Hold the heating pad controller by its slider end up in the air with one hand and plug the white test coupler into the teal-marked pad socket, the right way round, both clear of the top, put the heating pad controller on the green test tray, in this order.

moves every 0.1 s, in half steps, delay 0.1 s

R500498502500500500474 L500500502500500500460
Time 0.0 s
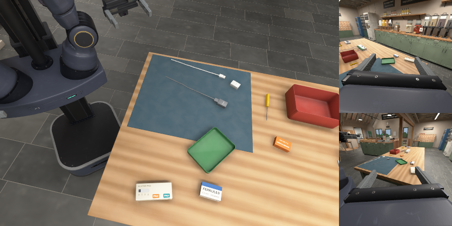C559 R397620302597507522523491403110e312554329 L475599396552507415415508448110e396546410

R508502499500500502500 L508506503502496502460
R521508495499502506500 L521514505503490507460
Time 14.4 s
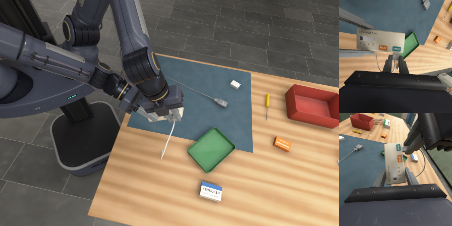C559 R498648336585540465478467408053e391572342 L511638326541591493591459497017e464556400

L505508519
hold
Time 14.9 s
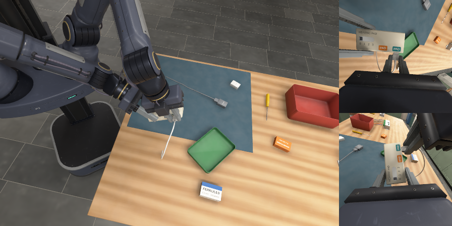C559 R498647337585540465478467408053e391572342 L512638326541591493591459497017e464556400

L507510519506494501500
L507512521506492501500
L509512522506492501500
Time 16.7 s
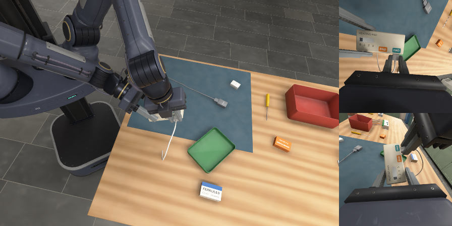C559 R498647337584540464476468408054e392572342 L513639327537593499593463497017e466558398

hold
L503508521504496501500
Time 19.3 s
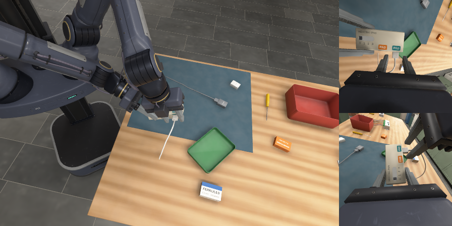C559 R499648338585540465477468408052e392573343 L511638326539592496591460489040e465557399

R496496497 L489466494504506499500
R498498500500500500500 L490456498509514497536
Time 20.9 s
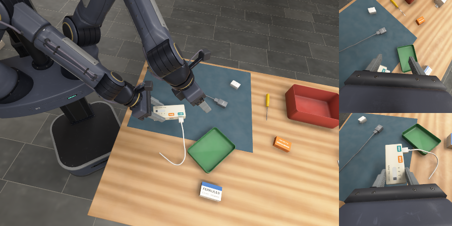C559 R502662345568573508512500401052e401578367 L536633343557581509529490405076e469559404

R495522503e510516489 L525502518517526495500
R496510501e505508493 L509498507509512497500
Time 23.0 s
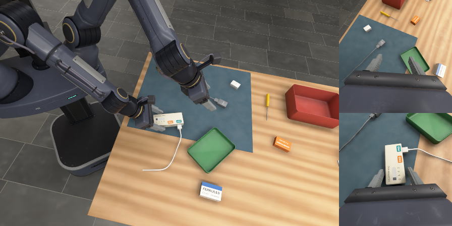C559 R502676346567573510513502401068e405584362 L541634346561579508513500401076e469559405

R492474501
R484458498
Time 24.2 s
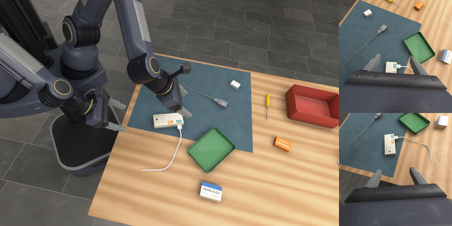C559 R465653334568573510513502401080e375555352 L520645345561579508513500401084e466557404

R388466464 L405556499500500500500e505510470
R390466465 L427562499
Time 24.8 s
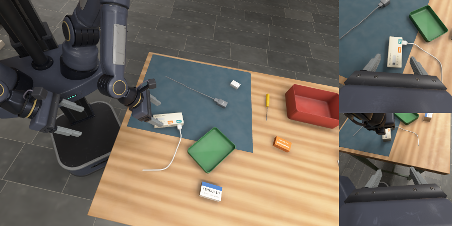C559 R433643324568573510513502401080e347545350 L499664345561579508513500401084e468561394

L500504500
hold
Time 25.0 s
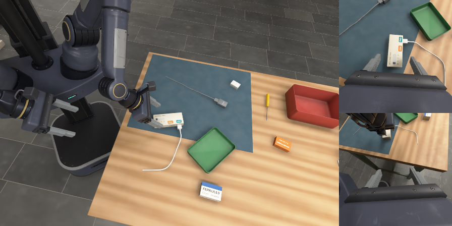C559 R431643324567573510513502401080e346545350 L499665345561579508512500401084e468561393

hold
L498498502
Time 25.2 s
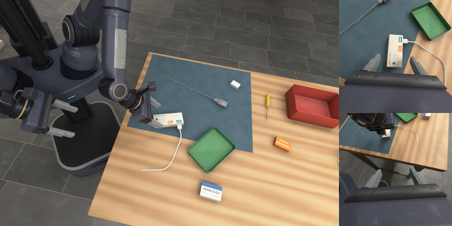C559 R431643324567573510513502401080e346545350 L499665345561579508512500401084e468561393

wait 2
R500500502 L500498502
hold
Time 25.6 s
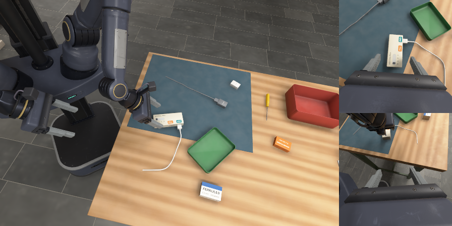C559 R431643324567573510513502401080e346545350 L499665345561579508512500401084e468561393

hold
hold
L500508502500500500490
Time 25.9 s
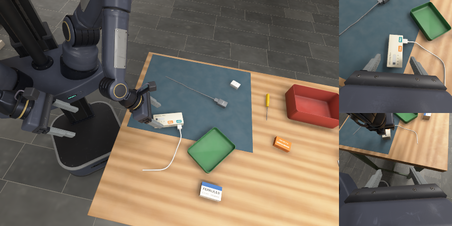C559 R431643324567573510513502401080e346545350 L499665345561579508512500401084e468561393

L503520505500500500482
L505532505500498500500
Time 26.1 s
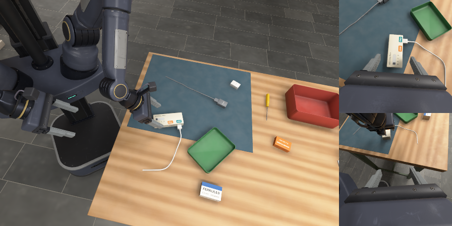C559 R431643324567573510513502401080e346545350 L500666345561579508513500401084e468561393

L508538503
L506534501
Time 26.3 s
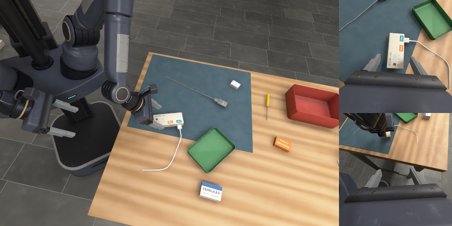C559 R431643324567573510513502401080e346545350 L500670346561579508513500401075e469563391

L504526503
L502516502
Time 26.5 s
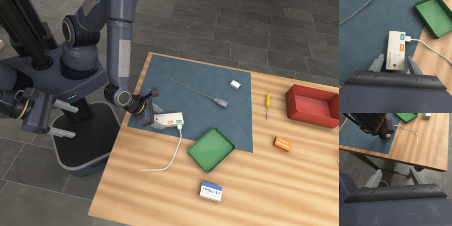C559 R432643324567573510513502401080e346545350 L501674346561579509513500401066e471566388

L500510502
hold
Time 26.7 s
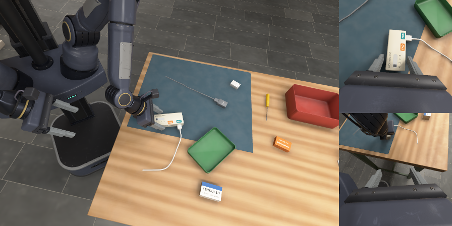C559 R431643324567573510513502401080e346545350 L502675346561579508513500401066e472566388

hold
hold
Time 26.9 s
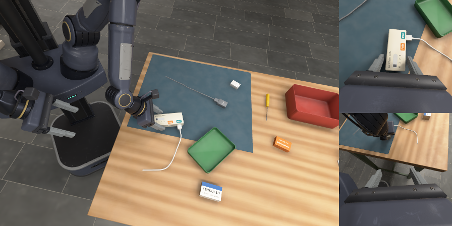C559 R431643324567573510513502401080e346545350 L502676346561579508513500401066e472567387

L498500502500500500460
L500500502500500500460
L500500500500500500460
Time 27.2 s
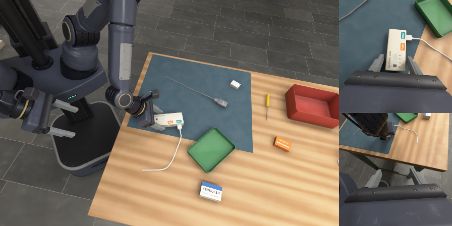C559 R431643324567573510513502401080e346545350 L502676346561579508513500401062e472567387

L500498500500500500460
L498498502500500500490
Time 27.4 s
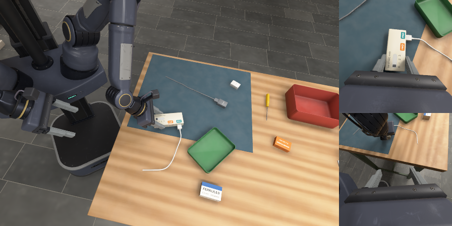C559 R431643324567573510513502401080e346545350 L502676346561579509514500401052e472567387

L498498502498500500490
L498498502498500500490
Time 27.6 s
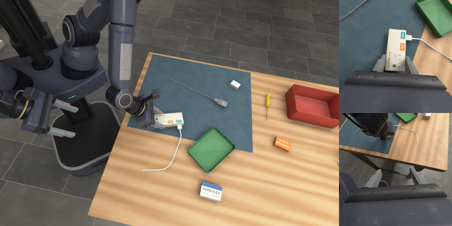C559 R431643324567573510513502401080e346545350 L502676346561579508513500401052e472567387

hold
hold
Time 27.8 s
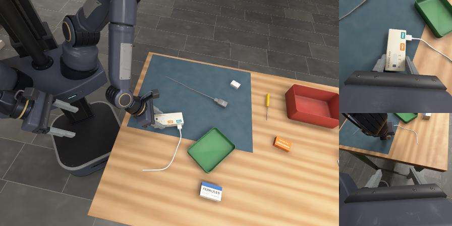C559 R431643324567573510513502401080e346545350 L502676346561579508513500401051e472567388

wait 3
L498488502
L498476500
L501458496500498500500
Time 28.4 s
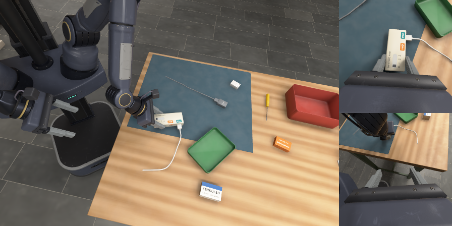C559 R432643324567573510513502401080e346545350 L502675346561579508513500401051e472566388

R498498502 L506444487
L515444468500496498500
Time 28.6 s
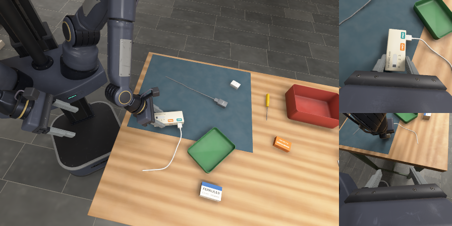C559 R431643324567573510513502401080e346545350 L502670345560579509514500401051e470563391

L526450449500494498500
L537462429500492500500
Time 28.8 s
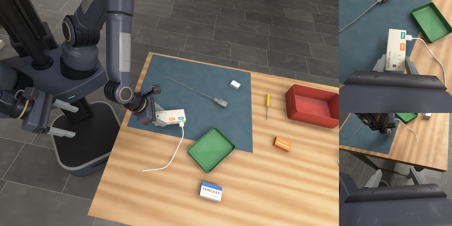C559 R431643324567573510513502401080e346545350 L503666343561579509515500401051e469563392

L545472420500492500500
L546474412500492498500
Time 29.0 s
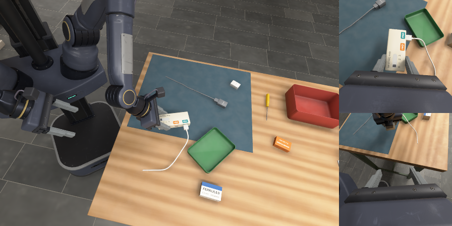C559 R431643324567573510513502401080e346545350 L508661334560579512519500402051e470566386

L546472412500490498500
L546472412498490498500
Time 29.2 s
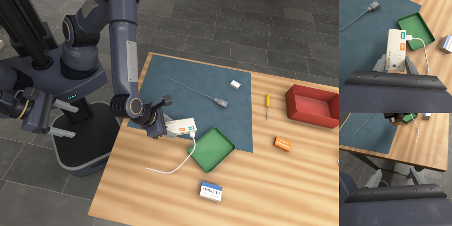C559 R432643324567573510513502401080e346545350 L512660327560579513521501402051e471568383

L548472412498490498500
L548474412498492498500
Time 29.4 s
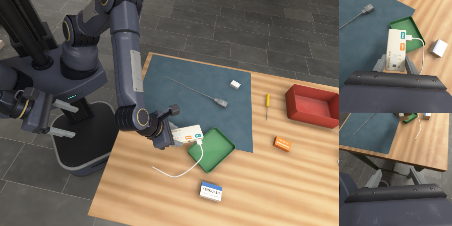C559 R431643324567573510513502401080e346545350 L518656316559579516526500403051e472576373

L548474416500490498500
L547482434500488498500
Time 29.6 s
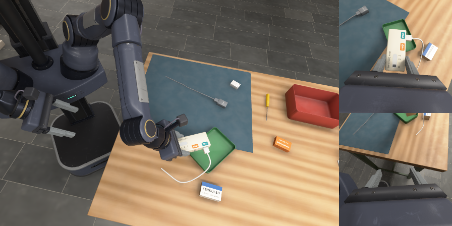C559 R431643324567573510513502401080e346545350 L523654306558579518529501404051e471583365

L544494462498484498500
L545512499498478498500
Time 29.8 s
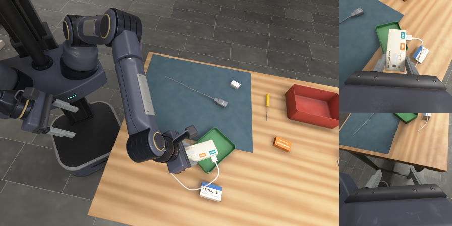C559 R431643324567573510513502401080e346545350 L528653300557579521534501406051e471590359

L540526527498474498500
L539534547500472498500
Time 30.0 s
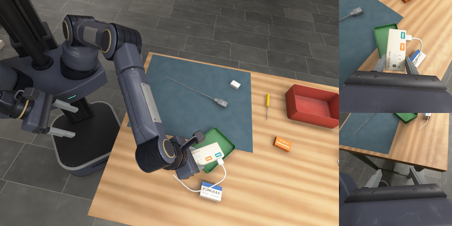C559 R431643324567573510513502401080e346545350 L532655301556579526541500409051e472595357

L536536552500472498500
L534536552500474498500
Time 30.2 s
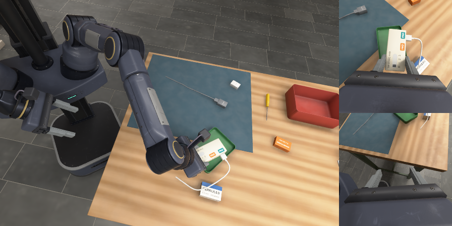C559 R431643324567573510513502401080e346545350 L536658304554579530548500412051e473597357

L531532545500476500500
L523524534500480500500
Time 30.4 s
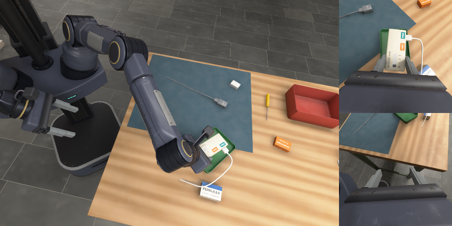C559 R431643324567573510513502401080e346545350 L539662309551579535556500417051e475601358

L513514522500488498500
L504504513500494498500
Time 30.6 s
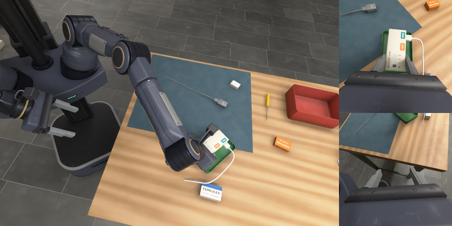C559 R432643324567573510513502401080e346545350 L543665313547579539563500423051e477605358

hold
hold
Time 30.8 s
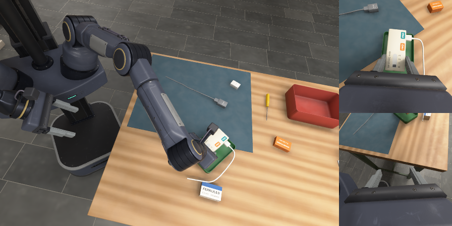C559 R432643324567573510513502401080e346545350 L543666314547579540565500424051e477605358

hold
hold
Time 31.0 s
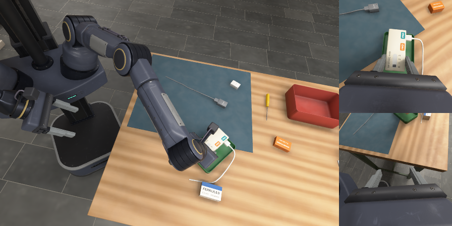C559 R432643324567573510513502401080e346545350 L543666314547579540565500424051e477605358

L498506502
L500518502
L500530502
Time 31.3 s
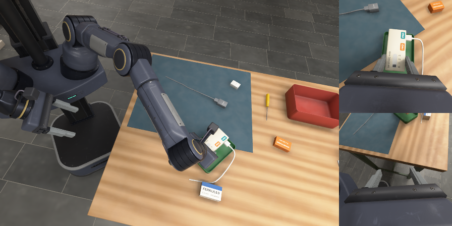C559 R432643324567573510513502401080e346545350 L543666314547579540565500424051e477605358

L500534502
L500528502
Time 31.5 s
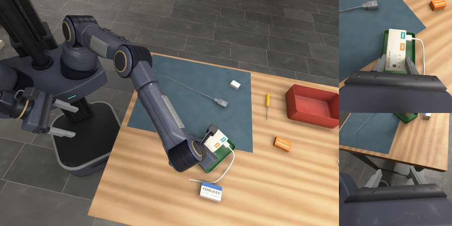C559 R432643324567573510513502401080e346545350 L544670314547579540565500424051e477608357

L500522502
L498512502
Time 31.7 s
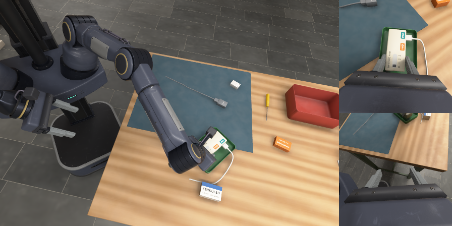C559 R432643324567573510513502401080e346545350 L544673314547579540565500424051e477609357

L498506502500500500510
hold
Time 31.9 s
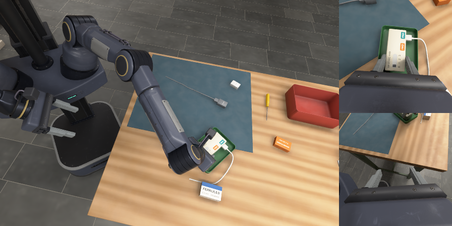C559 R431643324567573510513502401080e346545350 L544675314547578540565500424051e478610357

hold
hold
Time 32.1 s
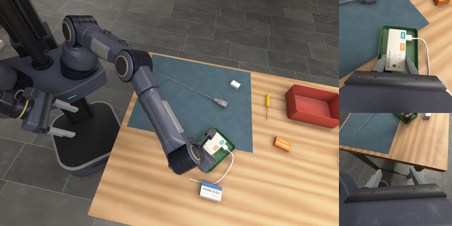C559 R431643324567573510513502401080e346545350 L544675314547578540565500424051e477610357

hold
hold
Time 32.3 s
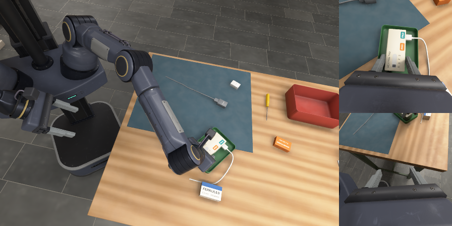C559 R431643324567573510513502401080e346545350 L544675314547578540565500424062e477610357

hold
L496490501
L496478501
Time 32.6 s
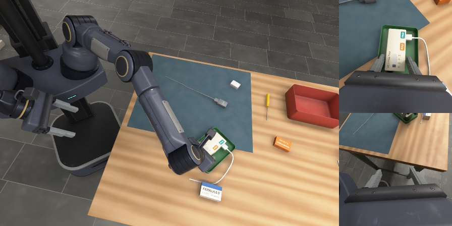C559 R432643324567573510513502401080e346545350 L544675314547579540565500424061e478610357

L494458499
L490442496500500500518
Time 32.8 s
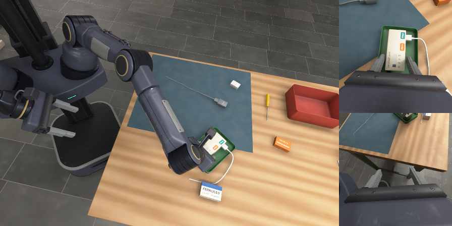C559 R432643324567573510513502401080e346545350 L544673314547579540565500424061e477609357

L483426489
L478420484
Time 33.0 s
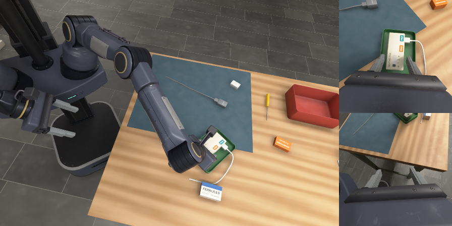C559 R432643324567573510513502401080e346545350 L543666314547579540565500424063e476605357

L475414482
L473420482
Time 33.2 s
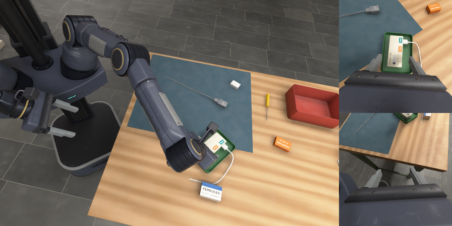C559 R432643324567573510513502401080e346545350 L541660312547579540565500424080e475604357

L478434484
L483456489
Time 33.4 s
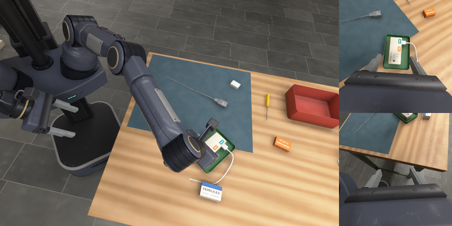C559 R431643324567573510513502401080e346545350 L538650309547579540565500424079e471602354

L490478496
hold
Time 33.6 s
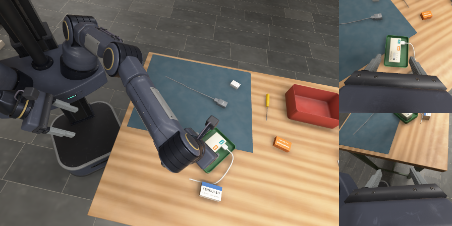C559 R431643324567573510513502401080e346545350 L537646308547579540564500424079e470602353

hold
hold
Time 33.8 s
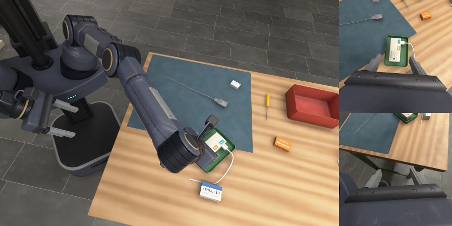C559 R431643324567573510513502401080e346545350 L537646308547579540565500424079e470603353

hold
hold
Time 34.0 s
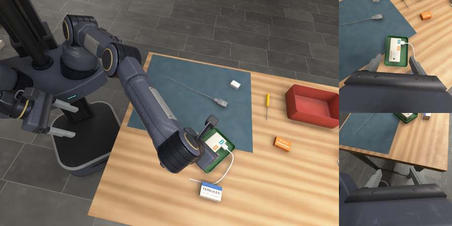C559 R431643324567573510513502401080e346545350 L537646308547579540565500424079e470603353

hold
hold
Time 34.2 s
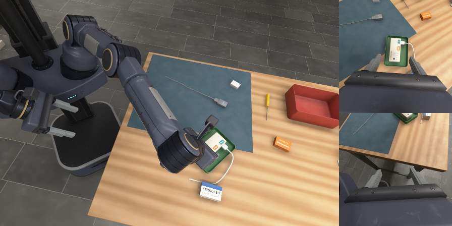C559 R431643324567573510513502401080e346545350 L537646308547579540565500424079e470603353

hold
hold
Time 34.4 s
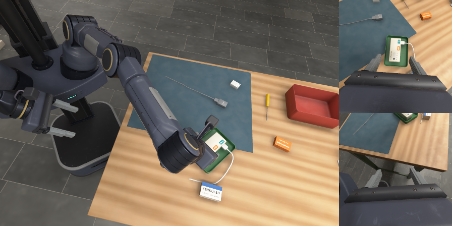C559 R431643324567573510513502401080e346545350 L537646308547579540565500424079e470603353

done
